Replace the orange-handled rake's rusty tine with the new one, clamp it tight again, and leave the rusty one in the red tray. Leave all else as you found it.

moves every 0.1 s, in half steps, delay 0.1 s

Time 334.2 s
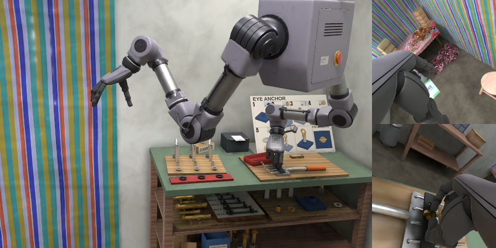C516 R607667665500600500479500402003t516533608i522558610m505544574r489540566l473538559e657596632 L440581585496600503600504508096t515512623i526395624m505394625r484394622l460398603e513593558

R503508500500534500500t501508496i500492495m500500499r500500499l500500499
R501510502500538500500t503519491i499486489m500500497r500500497l500500497
R503512503500544500500t504526485i498480483m500500497
R503512503500570500500m500500497r500500497l500500498
R503512503500596500500t504526486i498478484m500500497r500500497l500500498
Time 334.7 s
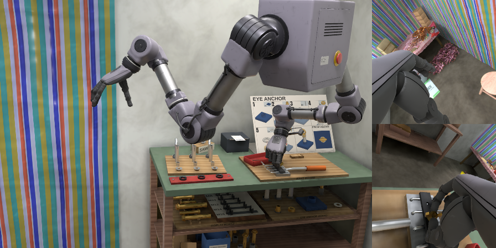C516 R607668665501600499447500415003t515532607i522556609m505544571r489540564l473538557e665592633 L440581585496600503600503508096t515512623i526395624m505394625r484394622l460398603e513593558

R503510503500610500500m500500497r500500497l500500498
R503512503500614500500m500500497r500500497l500500498
R504512502501614502500
R504512502503612500500i498477483m500500497r500501497l500501498
R504512502500608500500
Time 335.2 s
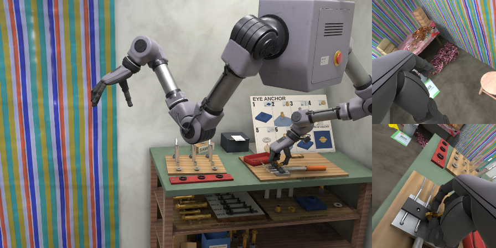C516 R607668666500600499400500500003t515532607i522557609m505544567r489540559l473538554e683581623 L440581585496600503600503508096t515512623i526395624m505394625r484394622l460398603e513593558

R504512499500604500500m500500497r500501498l500501498
R504512499502602499500
R503512497502602499500m500501498r500501499l500501498
R503512495502604499500
R503512495502606499500
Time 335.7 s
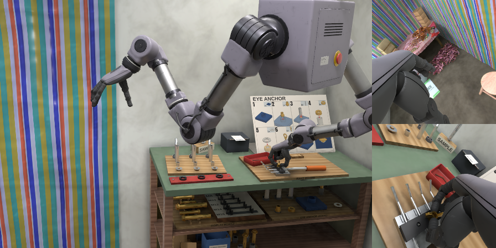C516 R608668667499600499442500581003t515532608i522556609m505545563r488542557l472539551e674587594 L440581585496600504600504508096t515512623i526395624m505394625r484394622l460398603e513593558

R502512493502606499500
R502512493500612500500
R501512494500602500500
R501512494500588497500
R501510494500552497500t502514494i499487493
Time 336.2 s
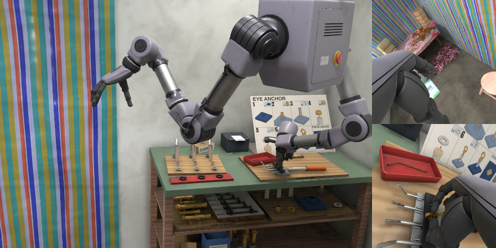C516 R609668666499600500531500595004t514532608i522556609m505545562r488542556l472540551e652595581 L440581585496600503600504508096t515512623i526395624m505394625r484394622l460398603e513593558

R499506496499504498500t501500500i500499500
R501500494499474498500t500499500i500501500
R501492494500466500500
R499482496500466500500t500498500i500501500
R500470500500464500500t500498500
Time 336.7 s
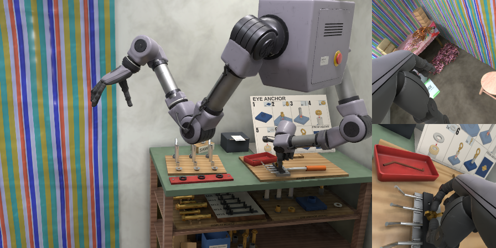C516 R609667665500600500526500596005t514531608i522558610m505545562r488542556l472540551e650595580 L440581585496600503600504508096t515512623i526395624m505394625r484394622l460398603e513594558

R500474503500446500500t500496500i500504500m500500501r500500501l500500501
R501486504500418500500t501498501i501505500m500499505r500499505l500499504
R500496503500400500500t501500501m500498507r500498506l500499505
R498500504500390500500m500498508r500498506l500499505
R498500504500390503500m500500506r500499505l500499504
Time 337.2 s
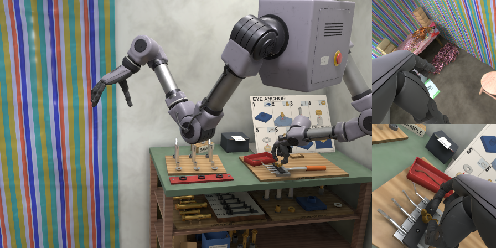C516 R608662666500600500460500592009t515529608i522563610m505543568r489540562l473539555e666589583 L440581585496600503600503508096t515512623i526395624m505394625r484394622l460398603e513593558

R498498504500392503500m500500504l500499504
R497498503498394501500
R494500502498394501500m500500501
R496500501498390501500m500500501
R496498501497390500500
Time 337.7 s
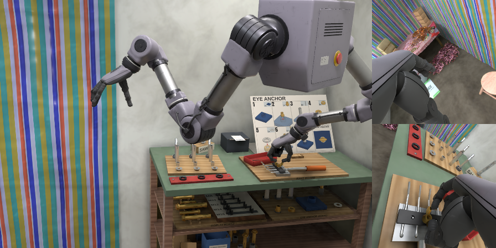C516 R608663666500600501401500517009t515529609i522563610m505543574r489540566l473538560e686579613 L440581585496600503600504508096t515512623i526395624m505394625r484394622l460398603e513593558

R494498499497390500500
R495498497497392500500
R497500497497392500500
R497500497497390500500
R497500497497400500500
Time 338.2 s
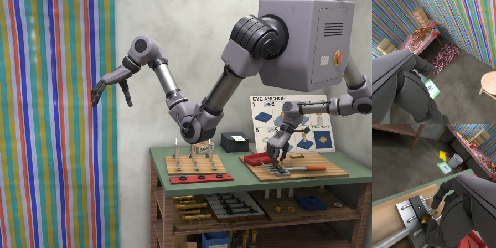C516 R607663666500600501432500427009t515529609i522563610m505543574r489540566l473538560e678582634 L440581585496600503600504508096t515512623i526395624m505394625r484394622l460398603e513593558

R499498498497414497500
R500498500497442497500
R499500498497474497500
hold
R500500500
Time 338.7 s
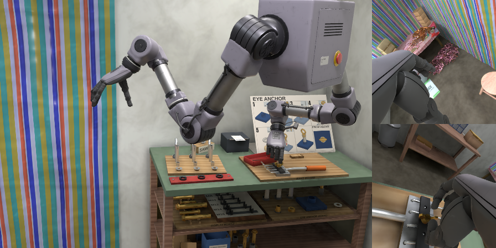C516 R607662665500600499479499402009t515529609i522563610m505543574r489540566l473538560e661594633 L440581585496600503600504508096t515512623i526395624m505394625r484394622l460398603e513593558

hold
hold
R500512500
R498524501t500502500i500498500
R497524500t500505500i499495500
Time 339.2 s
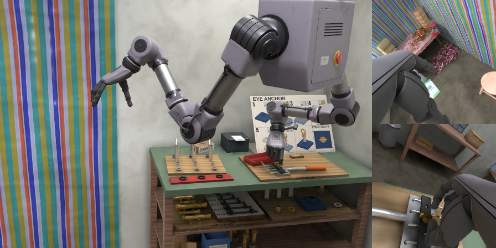C516 R607664665501600499479499402009t515529609i522563610m505543574r489540566l473538560e660595633 L440581585496600503600504508096t515512623i526395624m505394625r484394622l460398603e513593558

R500518500
R502510499500504500500t500504500i499495500
R502504499500510500500t500498500i499495500
R502504499502522499500t501502498i500496498
R503506500502534499500t502513493i499488491m500500497r500501498l500500498
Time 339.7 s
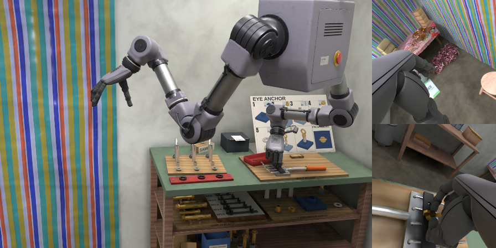C516 R606667665500600499474499403002t515533608i522557610m505543574r489540566l473538560e658596632 L440581585496600503600504508096t515512623i526395624m505394625r484394622l460398603e513593558

R503510500501540502500t504522488i499482486r500500497
R503512500501544502500t505524486i498479484m500500497r500500497l500500497
R503512500500570500500t505525486i498478484m500500497r500500497
R503512500500598500500t506524487m500500497r500500497l500500498
R503512500500608500500m500500497r500500497l500500498
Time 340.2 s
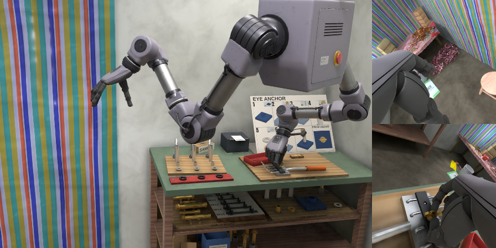C516 R606668666501600500431500427002t513533607i522557609m505543570r489540561l473538556e670589633 L440581585496600503600503508096t515512623i526395624m505394625r484394622l460398603e513593558

R503514500500614500500t506524487m500500497r500501497l500500498
R503514500501612502500
R504514499501614502500m500500497r500501498l500501498
R503512497501610502500
R503512497501606502500
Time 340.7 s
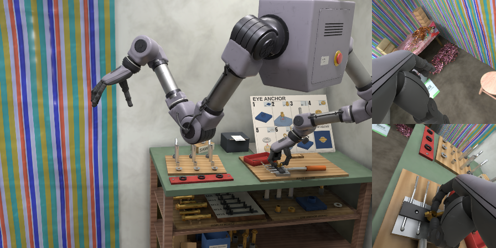C516 R607668666500600499402500521002t514533607i522557609m505543565r488541557l473538553e683581617 L440581585496600504600503508096t515512623i526395624m505394625r484394622l460398603e513593558

R500512497500602500500m500501498r500501499l500501498
R500512497500604500500
R500512497502608499500
R499512496502608499500
R499514496502612499500
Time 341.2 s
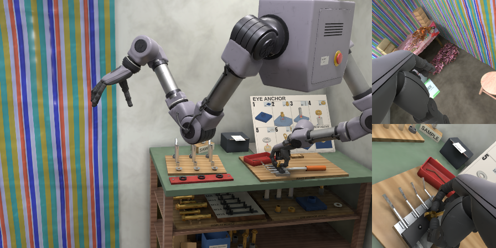C516 R608668666500600499461501592002t513533607i522557609m505544563r488542556l472539551e669589589 L440581585496600503600504508096t515512623i526395624m505394625r484394622l460398603e513593558

R499514496502614499500
R499512496502602499500
R497512497502584499500i498479485m500501500r500501499l500501500
R497510497t504512495i499489494
R499508498500500500500t501500500i500499500m500499500r500499500l500499500
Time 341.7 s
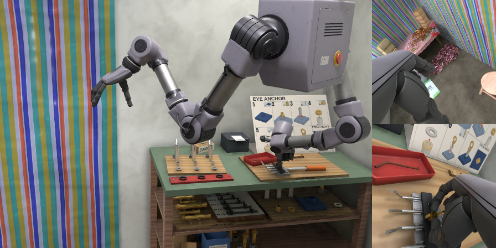C516 R609668666500600500545500589002t511534607i522557609m505545563r488543556l472540551e647597581 L440581585496600503600504508096t515512623i526395624m505394625r484394622l460398603e513594558

R499500498500474500500t501499500i500501500m500499500r500499501l500499500
R497492497500466500500t501498500
R499480498500464500500i500501500
R500470500500462500500t500497500i500501499
R501476502500444500500t501497500i501504500m500500502r500499502l500500502
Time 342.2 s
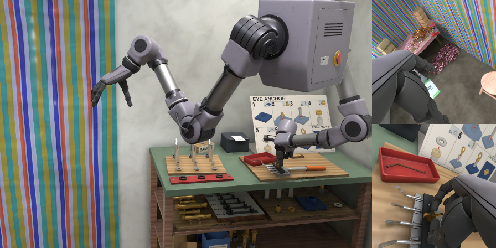C516 R608665665500600500521500598005t512532607i522558609m505544563r488542557l472539551e651595579 L440581585496600503600504508096t515512623i526395624m505394625r484394622l460398603e513593558

R500488503500416500500t502498501m500500506r500499505l500499504
R501496504500398500500t502499501i500503501m500498507r500499505l500499505
R498500504500392500500t502500501i500502501m500499507r500499506l500499505
R497500505500390503500m500500505r500499505l500499504
R497498503500390503500m500501504
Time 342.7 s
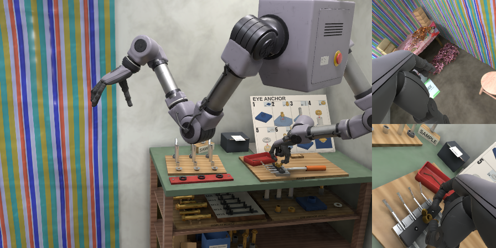C516 R608663666501600500443500582009t514529608i522563610m505543571r489540563l473538557e671588587 L440581585496600503600503508096t515512623i526395624m505394625r484394622l460398603e513593558

R497498503498392501500
R496500501498392501500l500500501
R496500501498392501500
R497498500497390500500
R494498499497392500500
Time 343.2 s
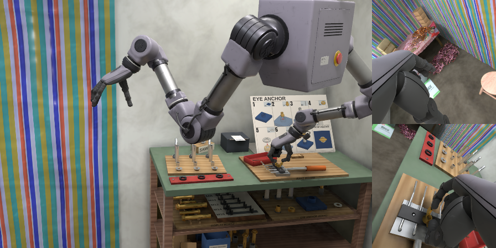C516 R607663666500600501400500497009t515529608i522563610m505543574r489540566l473537559e687578620 L440581585496600503600504508096t515512623i526395624m505394625r484394622l460398603e513593558

R494498499497390500500
R496500498497392500500
R497500497497390500500
R497498497496400498500
R497498497496420498500
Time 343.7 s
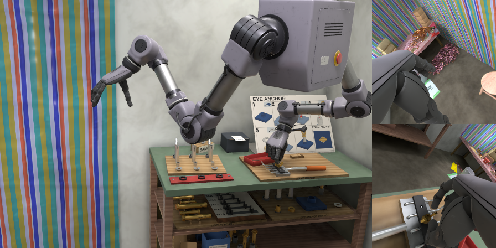C516 R606663665499600501448500415009t515529608i522563610m505543574r489540566l473537559e673586635 L440581585496600503600504508096t515512623i526395624m505394625r484394622l460398603e513593558

R499500498497448497500
R502500499
R503500500500494497500
hold
hold
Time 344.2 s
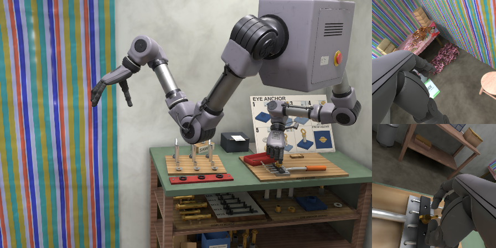C516 R607662665500600500477500403009t515529608i522563610m505543574r489540566l473537559e661594633 L440581585496600503600504508096t515512623i526395624m505394625r484394622l460398603e513593558

R500508500500492500500
R503518500500476500500i500499500
R500524500500472500500t501504500i500496500
R500520500500484500500t501505500i500495500
R500512500500496500500i499495500
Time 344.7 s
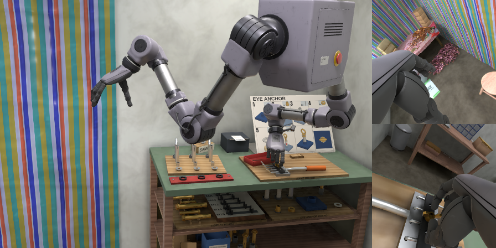C516 R607666665500600500491500400006t515531608i522561610m505543574r489540566l473537559e655597632 L440581585496600503600504508096t515512623i526395624m505394625r484394622l460398603e513593558

R503504500500506500500t500503500i500495500
R502504499500518500500t500498500i500499499
R502506499500530500500t501508496i499490494m500500498r500500499l500500499
R502510499500536500500t503518490i499483488m500500497r500500497l500500497
R501512502500540500500t504524486i498479484m500500497
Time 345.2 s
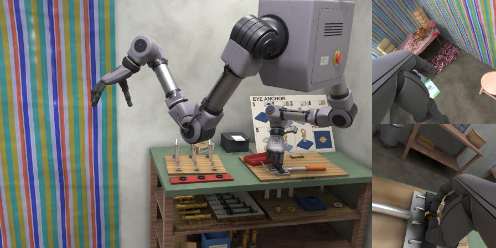C516 R607668665500600500477500403002t515533608i522557609m505544573r489540565l473537559e657597632 L440581585496600503600503508096t515512623i526395624m505394625r484394622l460398603e513593558

R500512500500560500500m500500497r500500497l500500497
R501512502500588500500t505523487m500500497r500500497l500500498
R501512502500606500500m500500497l500500498
R501512502500612500500m500500497r500500497l500500498
R501512502500612500500
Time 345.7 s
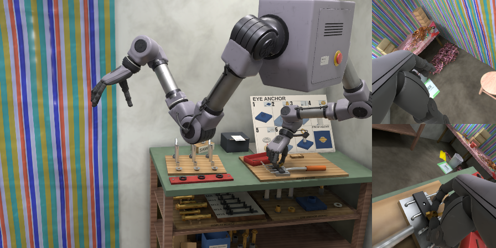C516 R607668666501600500419500441002t515533607i522558608m505544568r489540560l473537555e674587632 L440581585496600503600503508096t515512623i526395624m505394625r484394622l460398603e513593558

R503512503500616500500m500500497r500501497l500501498
R504512502501614502500
R504512502501610502500m500500497l500501498
R503512500500606500500m500501498r500501499l500501499
R504512499502606499500
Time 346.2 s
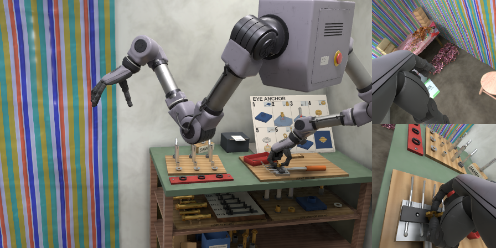C516 R607668667500600499408500539002t515533607i522557608m505544564r488541557l473539552e683582612 L440581585496600503600503508096t515512623i526395624m505394625r484394622l460398603e513593558

R503512497502602499500
R503512495502602499500r500501499l500501499
R503512495502604499500
R503512495500608500500
R503512495500608500500
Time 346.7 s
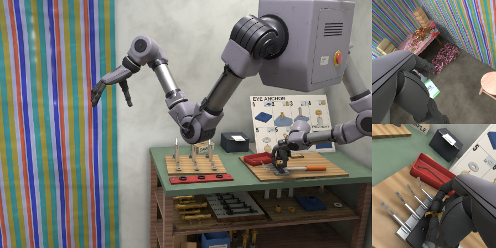C516 R608668667499600500476500597003t515533607i522557608m505545563r488543556l472540551e665590586 L440581585496600503600504508096t515512623i526395624m505394625r484394622l460398603e513593558

R502512493502596499500
R501512494500570497500t503517492i499484490
R502508496499520498500t501505498i500495498
R502504496499482498500t500499500i500500501
R502496496500468500500i500501500
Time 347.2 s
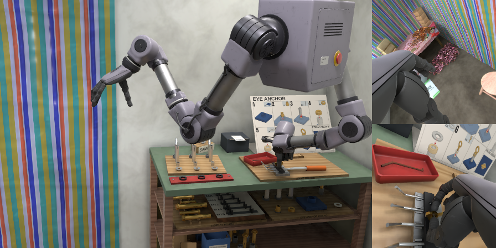C516 R608668666499600500530500595003t515533607i522557608m505545563r488543556l472540551e649596581 L440581585496600503600504508096t515512623i526395624m505394625r484394622l460398603e513593558

R502486496500466500500t500498500i500501500
R502474499500462500500t500498500i500501499
R500472500500466500500t500497500i500502499
R500482500500480500500i500504500m500499503r500499503l500499502
R500494500500492500500t500499501m500499507r500498506l501498505
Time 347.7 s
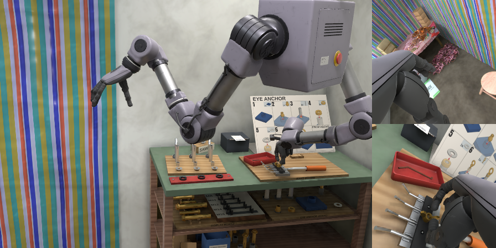C516 R609663666500600500500500600007t515530607i522560608m505545563r488543556l472540551e658592580 L440581585496600503600503508096t515512623i526395624m505394625r484394622l460398603e513593558

Rt501500501i500502501m500499507r500498507l501498506
Rt501500501i500501501m500500506r500499506l500499505
R500500500500498500500t500498501i500503501m500500504r500500504l500500504
R499496498500488500500t500496500i500504500m500500503r500500503
R497492497500478500500
